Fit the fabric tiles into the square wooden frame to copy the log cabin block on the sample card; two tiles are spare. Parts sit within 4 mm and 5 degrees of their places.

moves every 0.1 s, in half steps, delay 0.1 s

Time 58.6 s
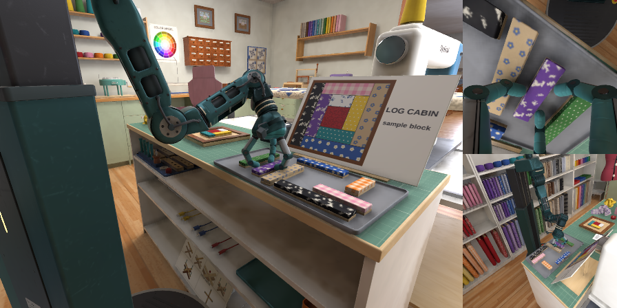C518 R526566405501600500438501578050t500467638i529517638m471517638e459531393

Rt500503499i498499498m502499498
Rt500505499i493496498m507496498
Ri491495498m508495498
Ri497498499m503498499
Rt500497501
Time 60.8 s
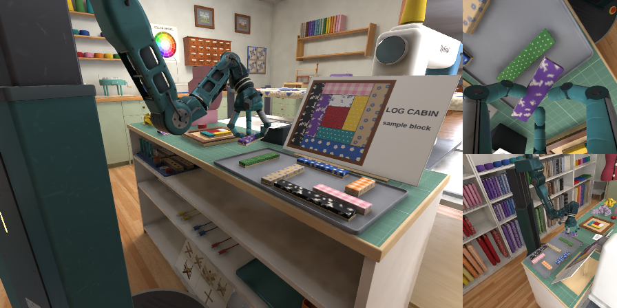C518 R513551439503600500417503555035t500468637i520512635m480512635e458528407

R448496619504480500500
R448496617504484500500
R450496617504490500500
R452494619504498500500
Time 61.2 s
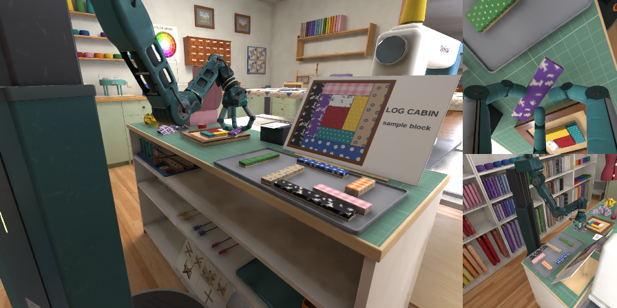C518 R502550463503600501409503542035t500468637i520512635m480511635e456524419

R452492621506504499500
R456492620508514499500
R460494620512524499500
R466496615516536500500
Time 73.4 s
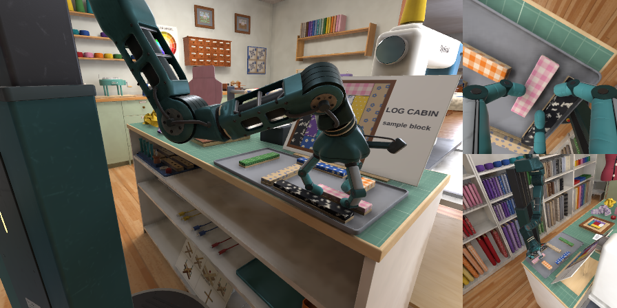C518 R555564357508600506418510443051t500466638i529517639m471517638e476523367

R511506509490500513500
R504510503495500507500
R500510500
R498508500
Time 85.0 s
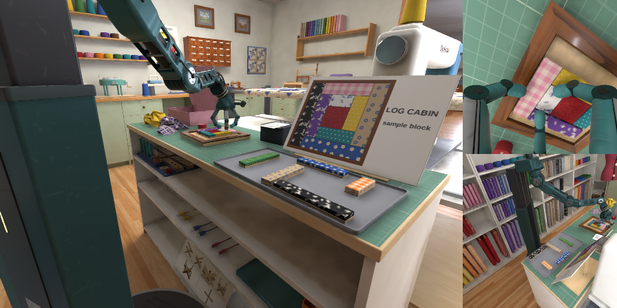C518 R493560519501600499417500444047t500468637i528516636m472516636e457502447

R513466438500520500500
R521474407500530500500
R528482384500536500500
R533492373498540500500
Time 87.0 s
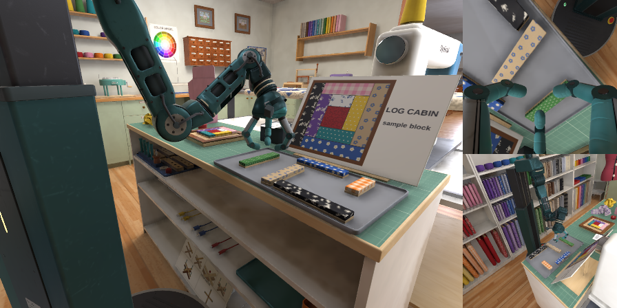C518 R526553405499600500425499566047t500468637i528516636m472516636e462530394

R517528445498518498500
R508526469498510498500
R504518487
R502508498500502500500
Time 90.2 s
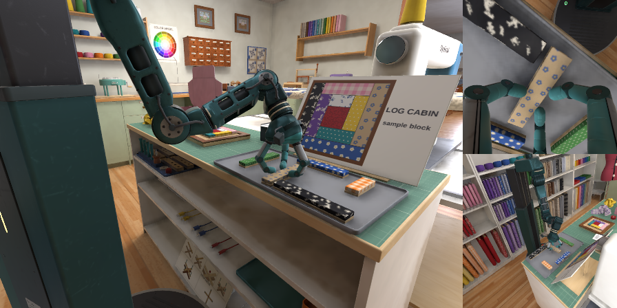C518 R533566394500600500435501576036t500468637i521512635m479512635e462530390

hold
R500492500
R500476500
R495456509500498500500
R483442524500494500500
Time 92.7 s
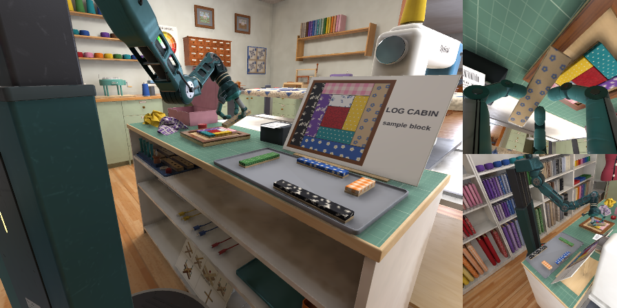C518 R504544501521593529436491576035t500468637i520511635m480511635e458510439

R498512563530560531500i498498499m500497499
R494512549524562531500i498498499m500497499
R492512533518564532500i498498499m500497499
R491510521512564531500i498498499m500497499
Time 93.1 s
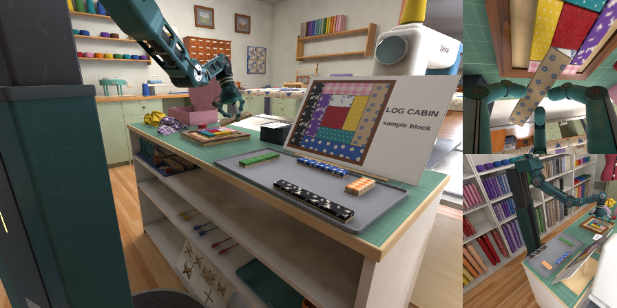C518 R504547515519590540477465591035t500468637i520511635m480511635e464498448

R489508509508564531500i499498499m500497499
R488508501504564530500i499498498m500497499
R487508494502566530500i499498498m500497499
R489504489499566528500i499498499m500497499
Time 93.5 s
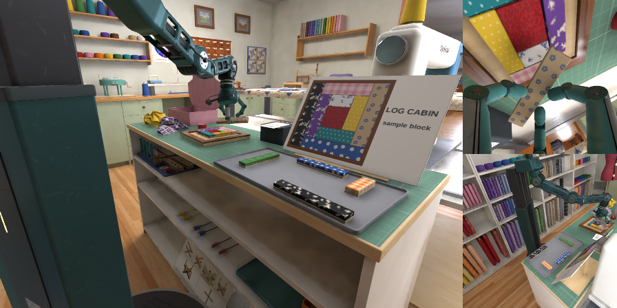C518 R501549518518591537527459587035t500468637i520511635m480511635e468488452

R490502487499566526500t500506497i499498499m500497499
R491500491501568524500i499498499m500497499
R491500491503568524500t500505497i499498499m500497499
R490498487503568524500t500505498i499497500m500497500
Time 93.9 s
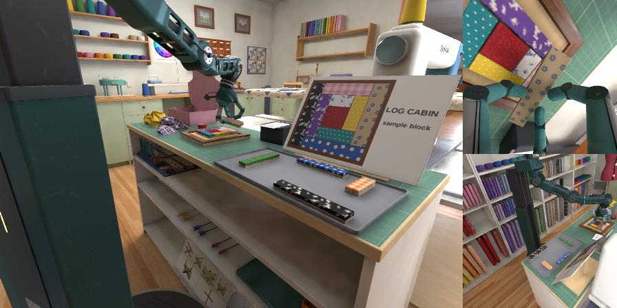C518 R499550516516594529571468562035t500468637i520511634m480511635e472486452

R487500479501568524500i499497500m500497500
R487498473499566524500i499497499m500497499
R483500462497566527500i499497499m500497499
R480502450493566527500i499497499m500497499
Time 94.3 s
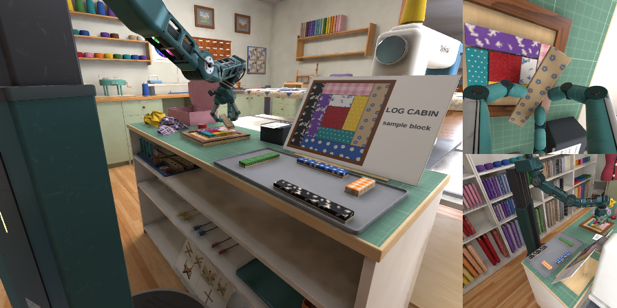C518 R496549512513597523596482520035t500468637i520511635m480511635e473495446

R480506434485566524500i499497499m500497499
R481510424478566521500i499497499m500497499
R489516429478566517500i499497499m500497499
R498520448483566512500i499497499m500497499
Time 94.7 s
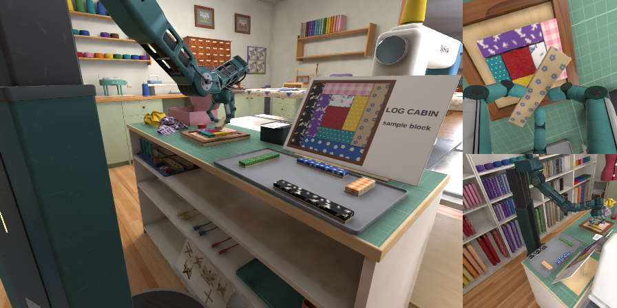C518 R492550499504599510597499474035t500468637i520511635m480511635e471507435

R507518473489566507500i499497499m500497499
R513518494494562503500t500505497i499497499m500497499
R517516508498554500500i499497498m500497499
R518516512500542500500i499497498m500497499
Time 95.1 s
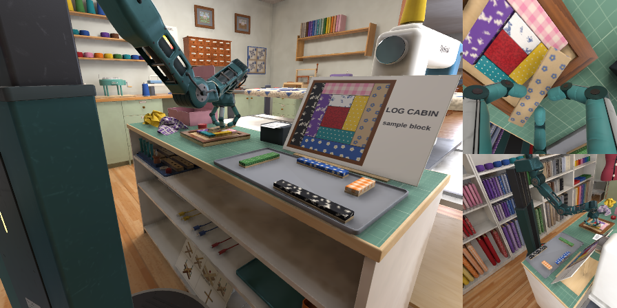C518 R492554492500600500574500433035t500468637i520511635m480511635e469514429

R515514510500530500500i499497499m500497500
R509508507500518498500i500497499m500497499
R504502503502508498500i500497499m500497499
Ri500497499m500497499
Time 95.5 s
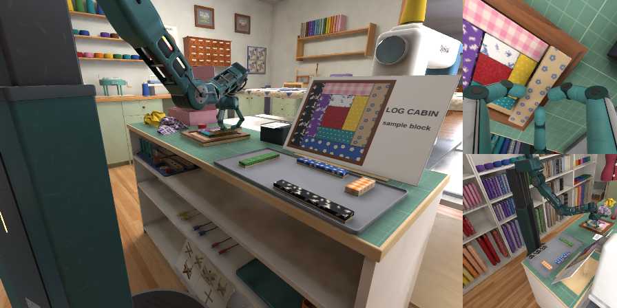C518 R495557494500600500557500418035t500468637i520511635m480511635e468515428

Ri500497499m500497499
R500500500500500500500i500497499m500497499
Ri500497499m500497499
Ri500497499m500497499
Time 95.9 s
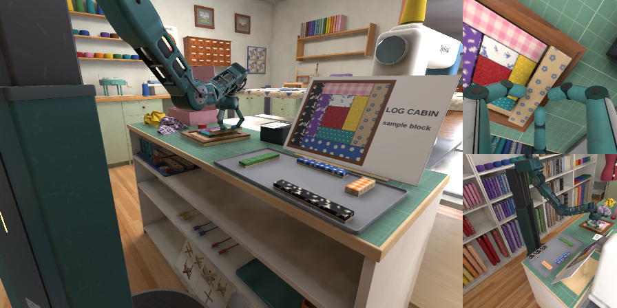C518 R495557494500600500556500417035t500468637i520511635m480511635e468515427

Ri500497499m500497499
Ri500497499m500497499
Ri500497500m500497500
Ri500497500m500497500
Ri500496499m500497499
R500500500i500496499m500497499
R500502500i500496499m500497499
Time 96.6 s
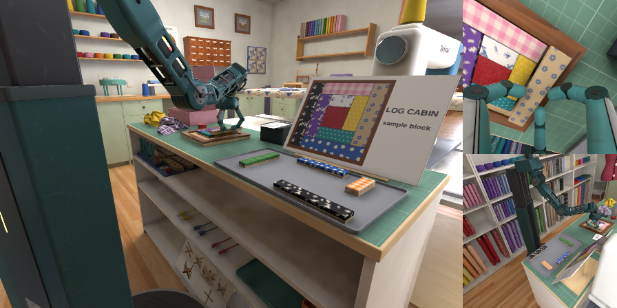C518 R495557494500600500556500417035t500468636i520511635m480511635e468515427

R500504498i500496499m500497499
R500506498498500502500i500496499m500497499
R500508498i500496499m500497499
R498510498i500496499m500497499
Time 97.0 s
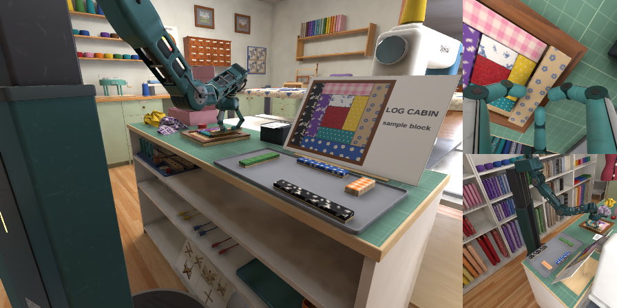C518 R495558494500600500556500417035t500468636i520511635m480511635e468515427

R498512500i500496499m500497499
R496510502i500496499m500497499
R497508504i500496499m500497499
R497508504i500496499m500497499
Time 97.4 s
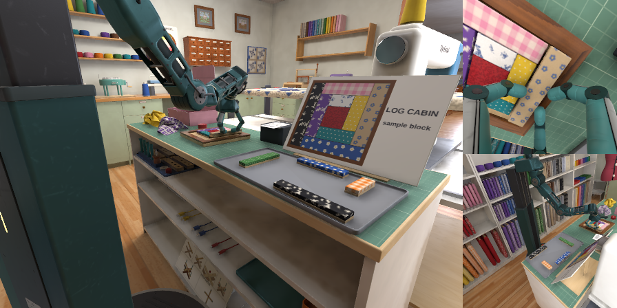C518 R495560494499600499556500417035t500468636i520511635m480511635e468515427

Ri500496499m500497500
Ri500496499m500497500
R500500500i500496499m500497500
Ri500496499m500497499
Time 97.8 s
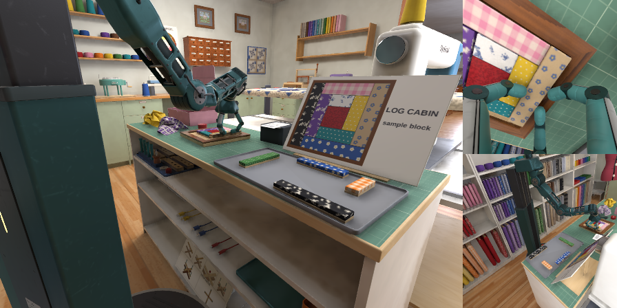C518 R495561495499600499556500417035t500468636i520511635m480511635e468515427

Ri500496499m500497499
Rt500503498i500498499m500498499
Rt500501500i500499500m500499500
Rt500499501i501500500m499500500
Rt500498503i502501500m498501500
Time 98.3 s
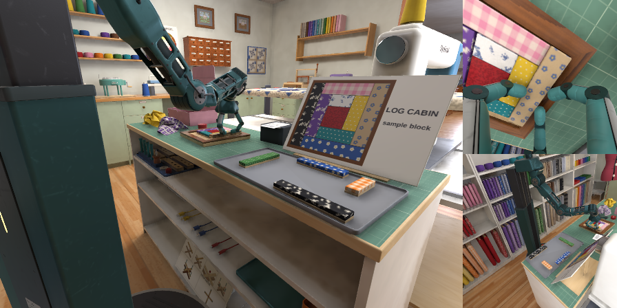C518 R495561495499600500556500417035t500468637i520511635m480511635e468515427

Ri503502500m497502500
Rt500498503i507504501m493504501
Rt500499500
hold
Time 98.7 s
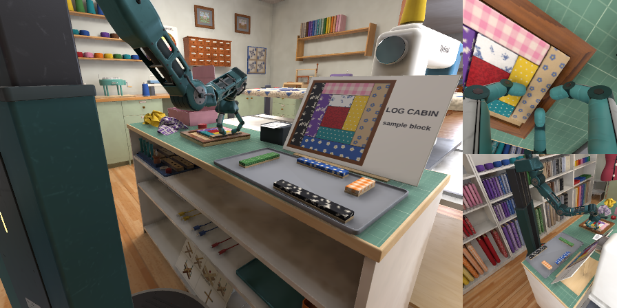C518 R495561495499600500556500417043t500467639i524514635m476514636e468515427

R500496500
R502480498
R506462487500502500500
R518452466500506500500t500502498
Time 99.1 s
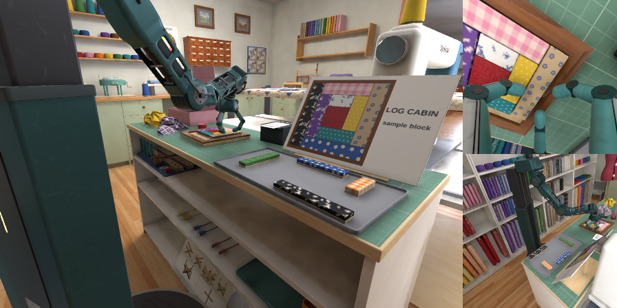C518 R495559495499600500556500417048t500466639i527515636m473516636e468515427

R533456442500510500500i501501501
R552466417500514500500
R566478401498516500500
R574490396498516500500
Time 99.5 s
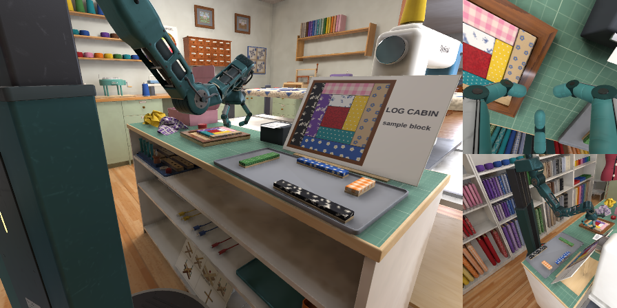C518 R503550481500600500549501413047t500468637i528516637m473516636e470517422

R576496398498516500500
R578500400498516500500
R579500402498518500500
R579500402498518500500
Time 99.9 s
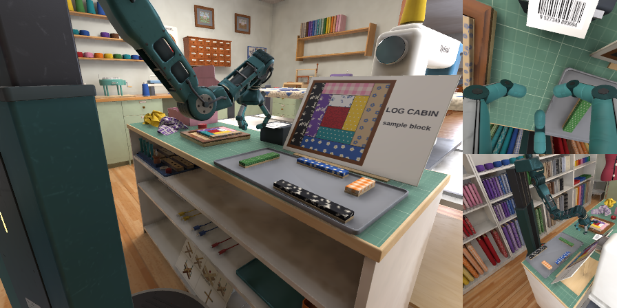C518 R519549460499600500538500408047t500468637i528516637m473516636e476520411

R579500402500516500500
R578500400500516498500
R576500400498516498500
R576500400498518498500
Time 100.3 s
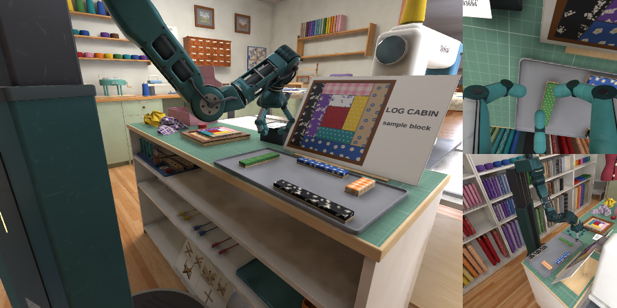C518 R535550439499600500527501404047t500468637i528516637m473516636e482519402

R575502402500516500500
R568504411500516500500
R559506422498514498500
R547510438498510498500
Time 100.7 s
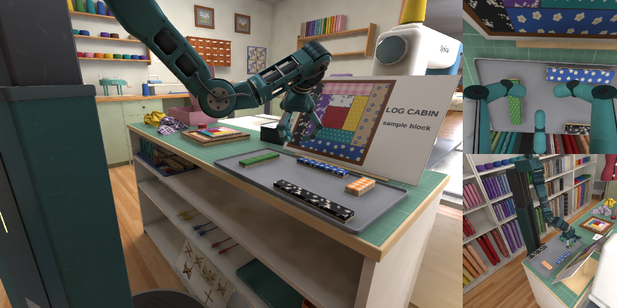C518 R549550419499600500515501401047t500468637i528516637m473516636e490515393

R531514456500506498500
R519512475500504498500
R509510489
hold
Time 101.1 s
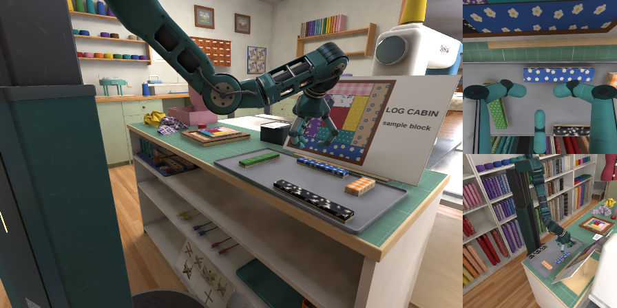C518 R555553411500600500511500401047t500468637i528516637m473516636e494512388

hold
hold
hold
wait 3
R506506497t500499502i501501502m498501503
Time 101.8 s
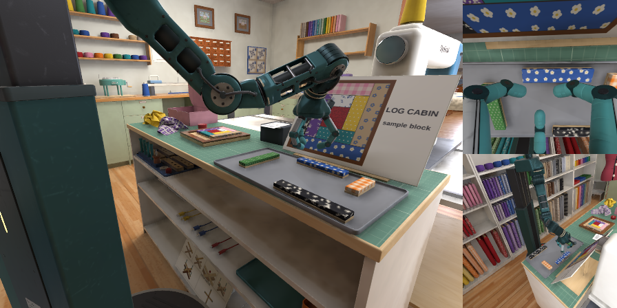C518 R556553411500600500511500401047t500468637i528516637m473516636e494512388

R515514494
R525522491
R533526490500498500500m499500500
R539532489
